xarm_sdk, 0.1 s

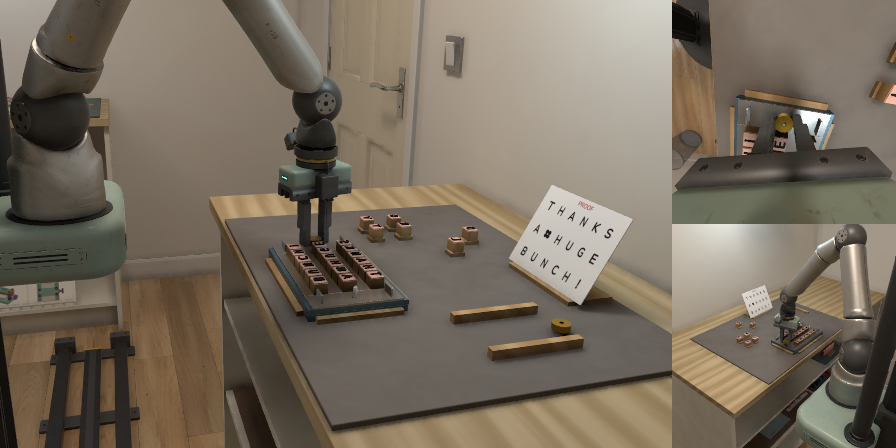R 435 -152 46, 0 0 -100, 96 27 0, 24. Base. Camera 140 -1156 411, 30 90 -31, 95 -30 3
arm.set_servo_cartesian([434.7, -152.0, 46.4, 179.9, -0.2, 105.5])
arm.set_gripper_position(187)
base.move(0.0, 0.0, 0.0)

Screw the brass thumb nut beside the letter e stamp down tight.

arm.set_servo_cartesian([434.7, -151.9, 47.5, 179.9, -0.2, 79.5])
arm.set_gripper_position(0)
base.move(0.0, 0.1, 0.0)
